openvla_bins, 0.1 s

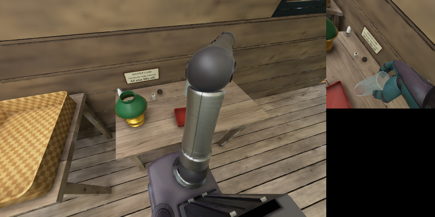R 188 -226 688, -1 62 78, -60 -63 49, 43, tips 15 16 125, 24 74 126, 6 73 126, -10 43 56, -22 42 51. Base. Head -17 52. Camera 730, 0 -62 -79

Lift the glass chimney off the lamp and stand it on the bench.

143 133 143 129 134 136 74 128 128 128 128 128 128 128 128 128 128 128 128 128 128 128 128 128 128 128 128
